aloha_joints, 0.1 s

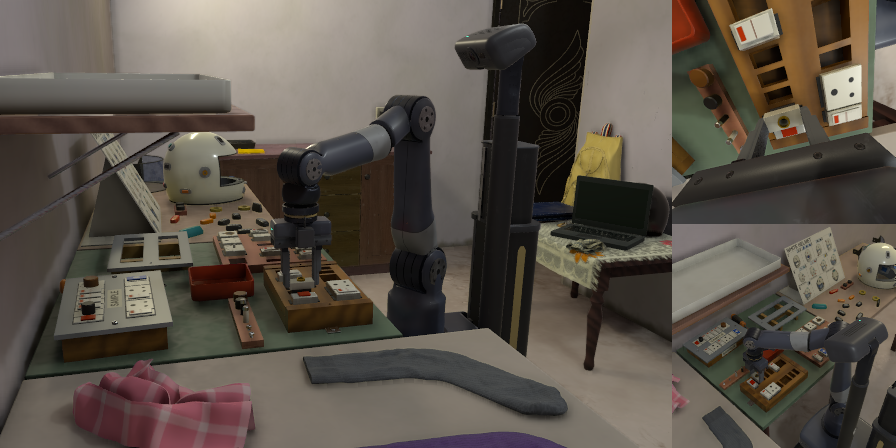R joints -32 14 84 0 82 -60, 391 205 58, -1 0 -100, -100 -3 1, 47. Torso joints 309. Base. Camera 614 1330 462, -24 -94 -25, -97 25 1
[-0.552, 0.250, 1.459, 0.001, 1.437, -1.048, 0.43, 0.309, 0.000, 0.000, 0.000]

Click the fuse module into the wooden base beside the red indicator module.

[-0.551, 0.254, 1.474, 0.001, 1.418, -1.048, 0.34, 0.309, 0.000, 0.000, 0.000]
